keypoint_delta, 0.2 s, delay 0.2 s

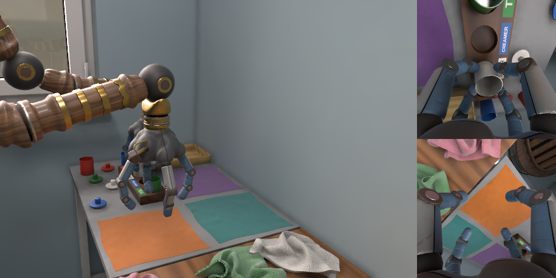R -111 402 799, 0 100 0, -46 0 89, 110, tips 0 -65 179, 65 0 178, 0 65 178, -64 0 179. L -234 495 1244, -17 98 -6, -29 -11 -95, 47, tips 0 33 178, 33 1 178, 0 -33 178, -34 1 178. Base. Camera 1341, 1 30 96, 100 -3 0

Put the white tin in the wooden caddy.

R500500500502500496498500504t500500500i500500500m500500500r500500500 L500506500504502515495498486t500491496i494502498m498509496r512503495
